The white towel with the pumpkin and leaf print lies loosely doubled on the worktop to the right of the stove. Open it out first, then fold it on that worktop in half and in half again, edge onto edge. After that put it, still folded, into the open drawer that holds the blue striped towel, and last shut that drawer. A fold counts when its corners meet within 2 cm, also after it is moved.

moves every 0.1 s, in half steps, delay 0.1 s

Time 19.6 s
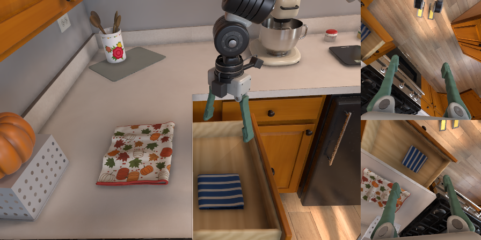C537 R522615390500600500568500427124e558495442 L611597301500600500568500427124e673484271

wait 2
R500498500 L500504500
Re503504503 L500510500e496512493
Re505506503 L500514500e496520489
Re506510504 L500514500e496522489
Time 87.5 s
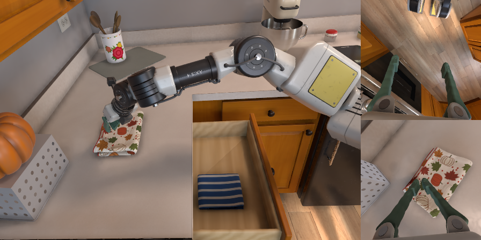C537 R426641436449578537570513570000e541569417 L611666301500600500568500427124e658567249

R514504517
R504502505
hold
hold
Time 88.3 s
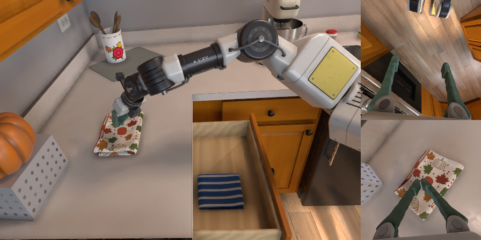C537 R429642441447578534567513573008e543567424 L611666301500600500568500427124e658567249

R501506550505466503500
R501506550506466504509
R501506548506466504500
R501506548505466503509
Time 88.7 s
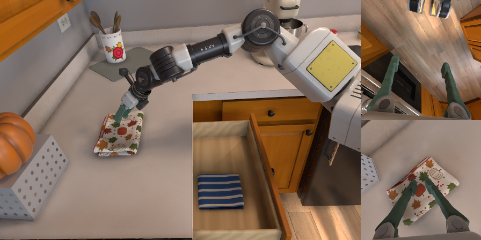C537 R429643452437575521544512589028e552567445 L611666301500600500568500427124e658567249

R501506548505468503500
R501506550503468503509
R503506547503466503500
R503504547505468503505
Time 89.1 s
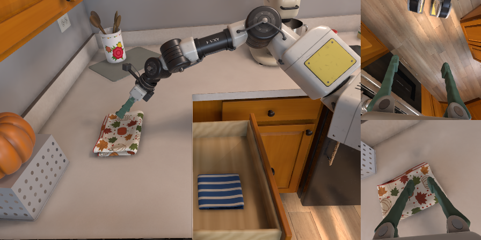C537 R430644463432573508521509597044e558571458 L611666301500600500568500427124e658567249

R501504537505474503500
R502504525503482503500
R502502512
hold
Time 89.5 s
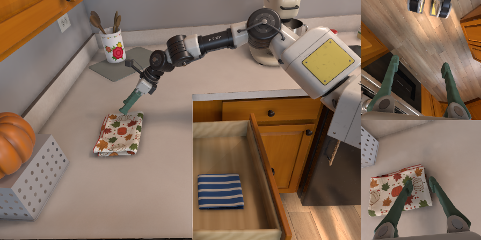C537 R430645470431572498504506600048e560574463 L611666301500600500568500427124e658567249

R500498500500500500500
hold
hold
R497514499500498500500
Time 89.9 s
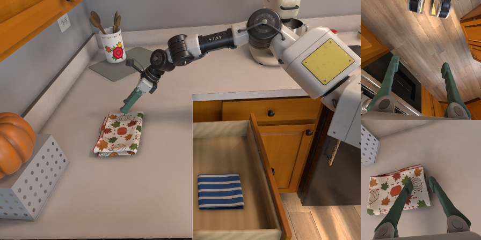C537 R430645470430572498503506600048e560574463 L611666301500600500568500427124e658567249

R497528499500496500500
R498538501498496501500
R498540501498496501500
R499530498
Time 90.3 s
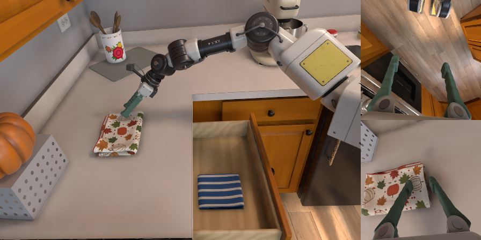C537 R430652470431572495500507600048e559578465 L611666301500600500568500427124e658567249

R499516498500500500491
R500506494497500499500
R499502492496500499479
R499502490496500499500
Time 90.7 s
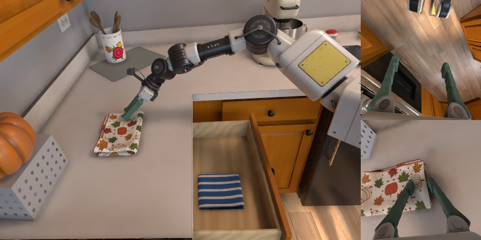C537 R430654469431572494500508600036e558579465 L611666301500600500568500427124e658567249

R501502489496500499490
R501502489494500500490
R498500488492500501490
R499502492492500501492
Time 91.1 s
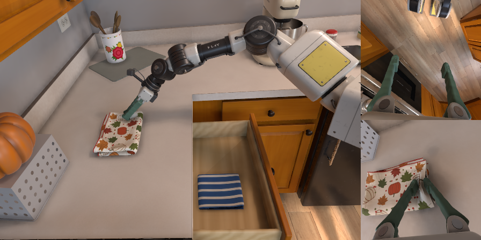C537 R429654466431571490500513599012e559581466 L611666301500600500568500427124e658567249

R500502494494500500494
hold
hold
hold
R500496500
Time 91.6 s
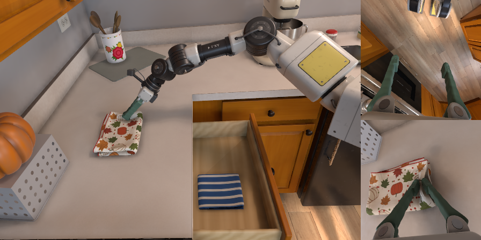C537 R429654465431571488500516599006e559581467 L611666301500600500568500427124e658567249

R502492499
R506486500
R509486501
R509492501
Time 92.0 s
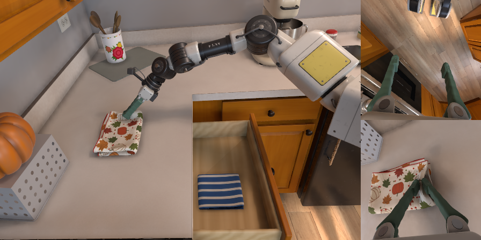C537 R431652465431571488500516599006e560580467 L611666301500600500568500427124e658567249

R509504501
R504510501
R500512500
hold
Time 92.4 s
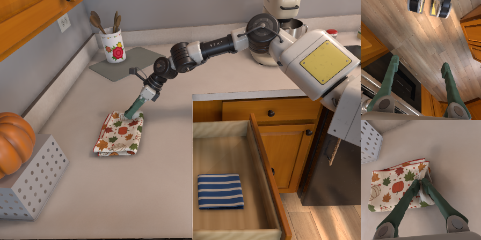C537 R432653465431571488500516599006e561580468 L611666301500600500568500427124e658567249

hold
hold
hold
R497502499500500500504
R496500499
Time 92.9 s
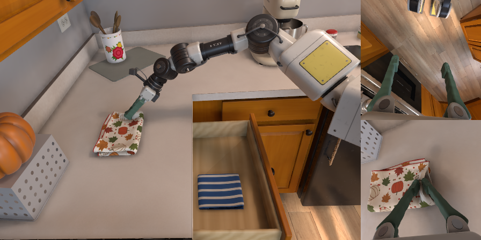C537 R431654465431571488500516599007e561580468 L611666301500600500568500427124e658567249

R495498504500500500524
R498496507
R499492511500500500532
R500480513
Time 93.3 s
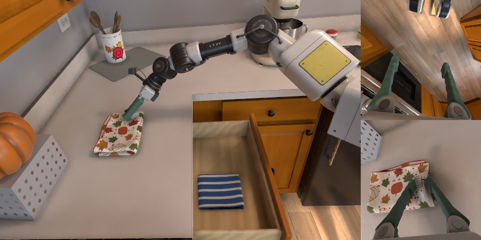C537 R431653467431571488500516599041e560580468 L611666301500600500568500427124e658567249

R500468513500500500515
R499464511
R500468506
R499480504
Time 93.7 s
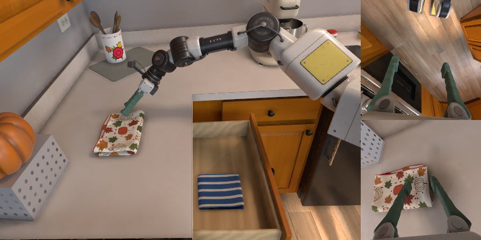C537 R431646469431571488500516599056e561578467 L611666301500600500568500427124e658567249

hold
hold
hold
R491496480503500497500
R480492458504502494500
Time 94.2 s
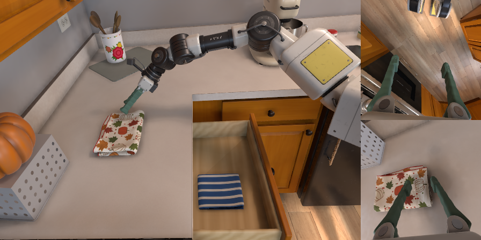C537 R431645469431571488500516599056e560577465 L611666301500600500568500427124e658567249

R472488438508502493500e463492451
R469486428508502493500e457498444
R466486421508502491500e454502435
R466490412506502494500e450504430
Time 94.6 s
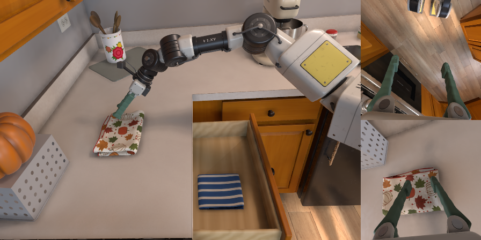C537 R424642455435575493502511599056e551576453 L611666301500600500568500427124e658567249

R465494404505502496500
R463498398
R466500402
R475502422
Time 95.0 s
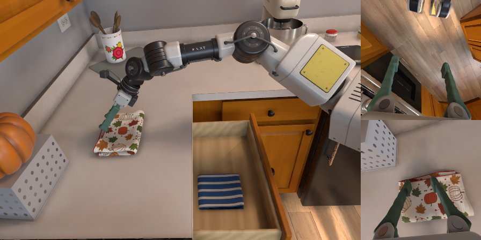C537 R416641435437578496504508600056e542576436 L611666301500600500568500427124e658567249

R482500451
R491498480
R498500494
hold
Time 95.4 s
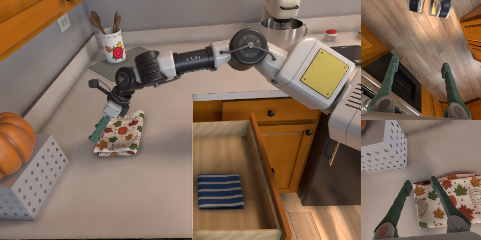C537 R413641426437577497504507600056e540577431 L611666301500600500568500427124e658567249

hold
hold
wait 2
R501498502
hold
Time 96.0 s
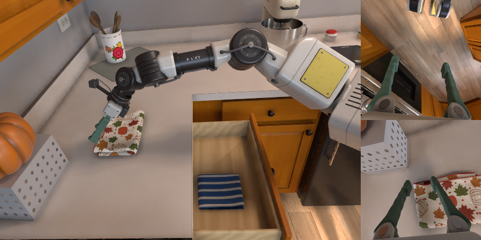C537 R413641426437577496503508600056e540577432 L611666301500600500568500427124e658567249

R501500502
hold
R500502500
R502514499
R506530498
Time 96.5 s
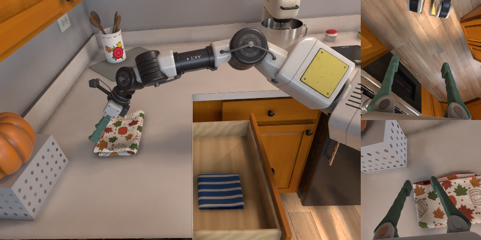C537 R413642426437577496503508600056e540577432 L611666301500600500568500427124e658567249

R506542498
R506546498501500497497
R504536499
R501520502500500500483
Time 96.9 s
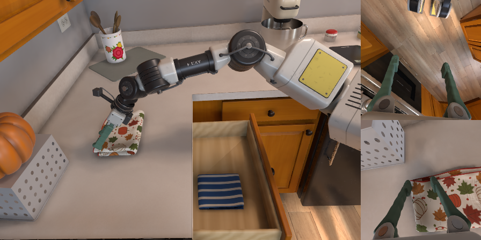C537 R414651425437578497504507600053e539579434 L611666301500600500568500427124e658567249

R500508506
R501504508500500500490
R499504509500500500490
R497504509500500500490
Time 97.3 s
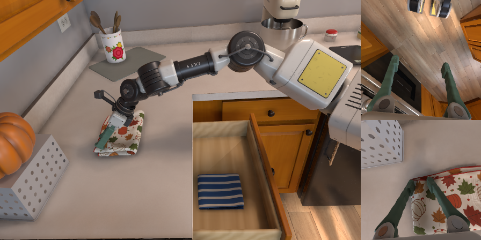C537 R414652427437578497504507600029e539580435 L611666301500600500568500427124e658567249

R497504511500500500490
R499502511500500500490
R501502508500500500490
R499502504500500500492
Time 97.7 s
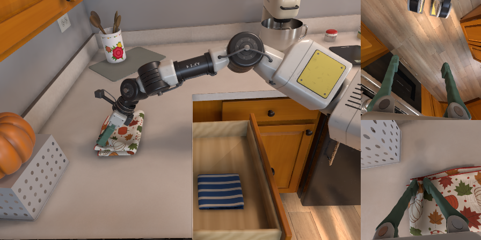C537 R414653429437578497504507600013e539581436 L611666301500600500568500427124e658567249

R499502503500500500495
hold
hold
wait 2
R499500498500500500490
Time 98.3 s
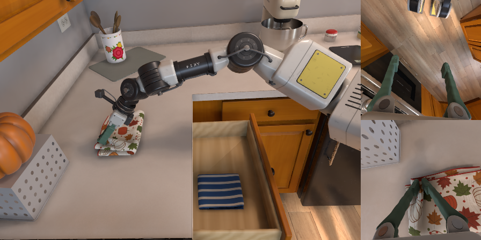C537 R414653429437578497504507600005e539581436 L611666301500600500568500427124e658567249

hold
hold
R503500495
R505498490
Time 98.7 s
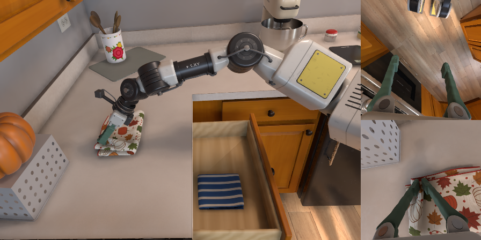C537 R414653429437578496503507600004e539581436 L611666301500600500568500427124e658567249

R506496487
R505494488
hold
hold
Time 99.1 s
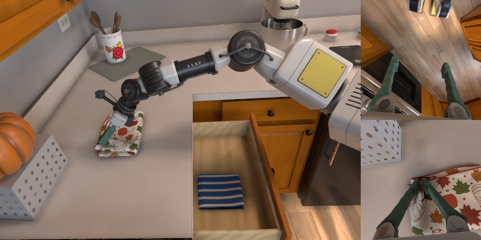C537 R415652427437578497504507600004e540580436 L611666301500600500568500427124e658567249

R500502500
hold
R499500498500500500510
R501498496500500500505
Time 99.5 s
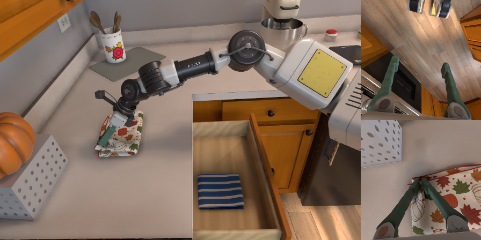C537 R415652427437578496503507600004e540580436 L611666301500600500568500427124e658567249

R499498492500500500522
R500496487
R501496483500500500535
R500496481
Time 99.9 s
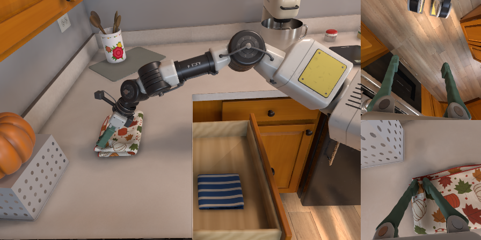C537 R415652424437578496503507600025e540579434 L611666301500600500568500427124e658567249

R498496482500500500522
R500494485
R500486487500500500504
R499464492
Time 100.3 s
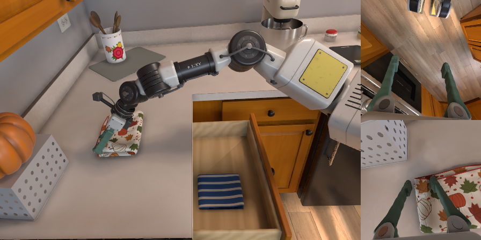C537 R415651421437578496503507600056e539578432 L611666301500600500568500427124e658567249

R501444502
R505448530497500505500
R509464562492498509500
R513486588489498512500
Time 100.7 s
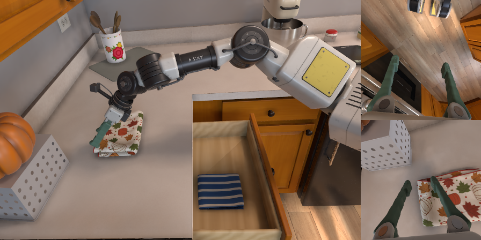C537 R416641424435576496503509600057e543574438 L611666301500600500568500427124e658567249

R515496598490498514503
R516502602492498513500
R515504605493500511500
R513512607494500506500
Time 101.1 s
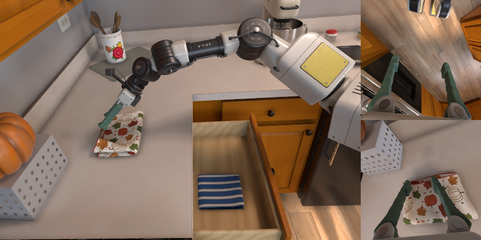C537 R419639443429570490501515599060e550578454 L611666301500600500568500427124e658567249

R509516608
R506516592
R505510568
R504504539
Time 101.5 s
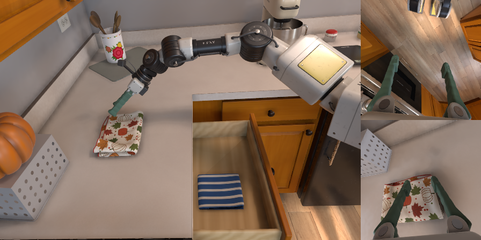C537 R421643466427567487500518598060e555586466 L611666302500600500568500427124e658567249

hold
hold
hold
R500500500
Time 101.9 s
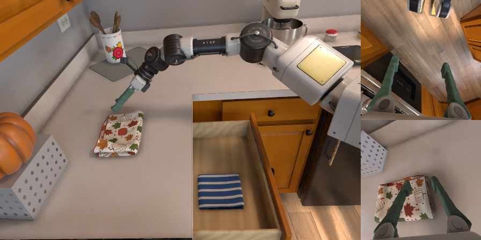C537 R422643470427567488500518598060e555586466 L611666301500600500568500427124e658567249

R499500498500500500493
R496498482501500497500
R494494460503500495478
R491490438505502490500
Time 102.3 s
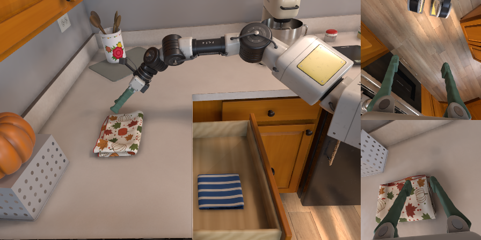C537 R421642466428569488500517599043e554584463 L611666302500600500568500427124e658567249

R489488420506502487500
R487488406506502487491
R485492395505500490500
R483498394504500492496
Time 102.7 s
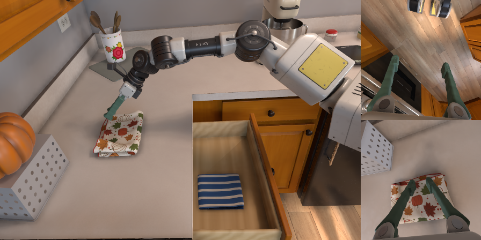C537 R418640449434575492503513599029e548579452 L611666301500600500568500427124e658567249

R484504396
R487518412
R490536442
R495548470
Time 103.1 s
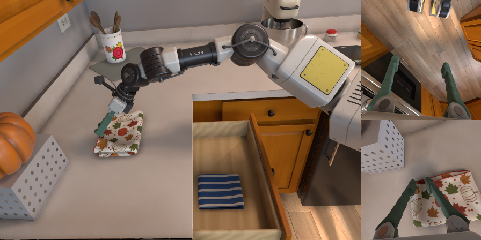C537 R415643429436576494504511599026e542576438 L611666301500600500568500427124e658567249

R499550490
R499540498
R499526498
R499512496500500500509
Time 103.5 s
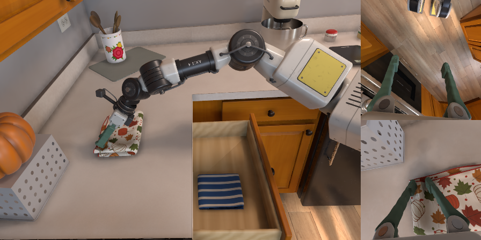C537 R414653426436576493503512599026e540580438 L611666301500600500568500427124e658567249

R500502494
R501498491498500501517
R501498491
R501500491500500500516
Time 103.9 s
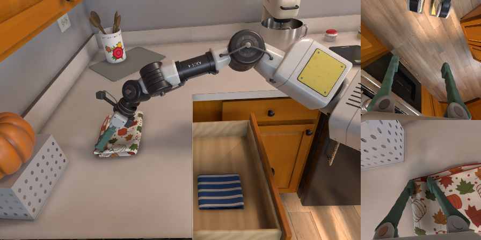C537 R414653425435576493503512599043e540580438 L611666301500600500568500427124e658567249

R501500491
R499498492500500500505
R500496494
R499480498
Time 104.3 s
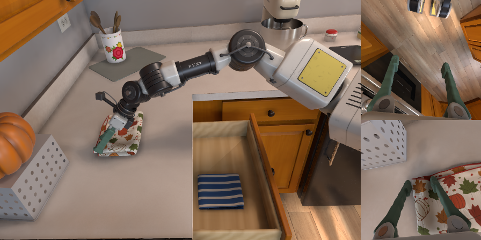C537 R414652423435576493504512599056e540580437 L611666301500600500568500427124e658567249

R500456500
R502444514499500503503
R508450539497500505500
R513464567496498508500
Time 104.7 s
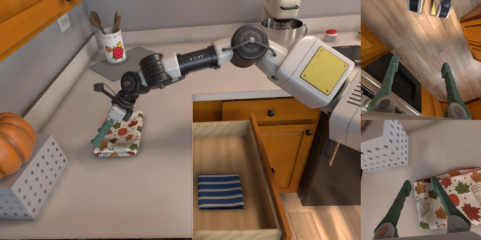C537 R415642426434575492503513599059e543576439 L611666301500600500568500427124e658567249

R515480587495498510500
R517492598494498513500
R516500602495498510500
R515506605496500508500
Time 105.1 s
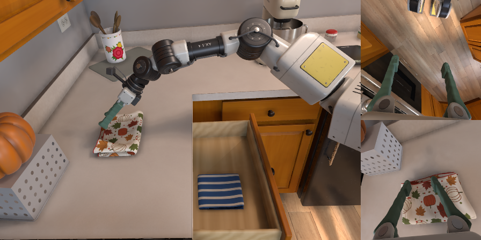C537 R419639447428569488500517599059e552579457 L611666301500600500568500427124e658567249

R511512606
R508516596501500502500
R505514576
R504510551
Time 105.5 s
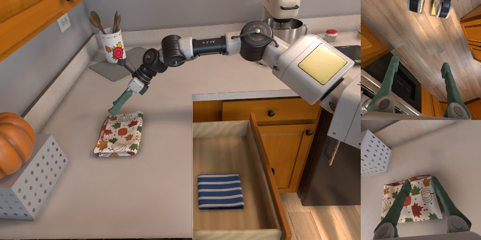C537 R421642467427567487499518598059e555585465 L611666302500600500568500427124e658567249

R502504525
hold
hold
R503516497501500496500
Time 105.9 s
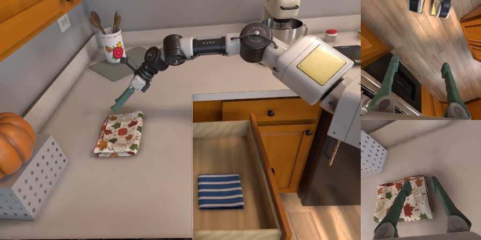C537 R422643470427567488500518598059e555586466 L611666301500600500568500427124e658567249

R505534496499500492500
R505550496499498492500
R505552496499498492500
R504540499
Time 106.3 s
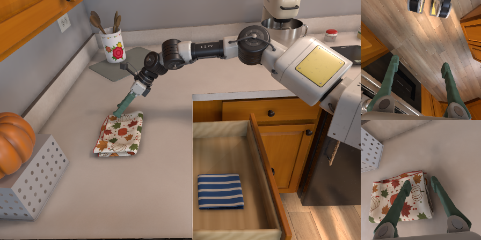C537 R423652469431571487500518598059e553589464 L611666301500600500568500427124e658567249

R501524497499500498491
R500512494496500499500
R499504492492500501476
R500500487489500499500
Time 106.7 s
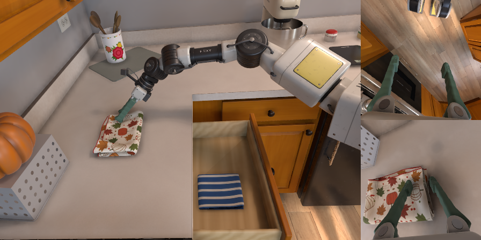C537 R423655468432571484500521598041e552591465 L611666301500600500568500427124e658567249

R500502485485500499490
R499502484479500498490
R499502484475500500490
R498502488479500500490
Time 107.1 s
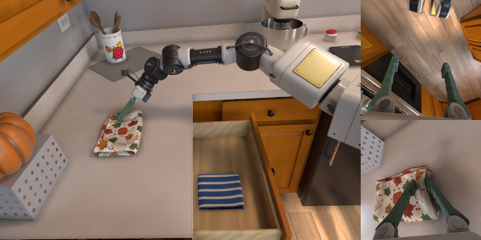C537 R423655465432569474500535594022e552595467 L611666301500600500568500427124e658567249

R499502492484500501490
R501500496492500501492
R501502497497500499493
R499500498500500500495
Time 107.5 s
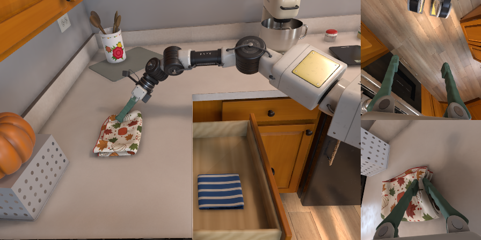C537 R423656463432567469500542591009e552598468 L611666301500600500568500427124e658567249

R500500500500500500495
hold
hold
hold
R502490493
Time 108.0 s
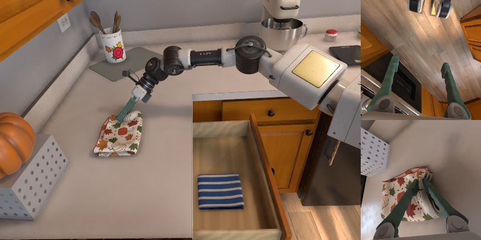C537 R423656463432567470500542591008e552598468 L611666301500600500568500427124e658567249

R506478487
R521462479499498498500
R537452471e537450518
R553450470e554434525
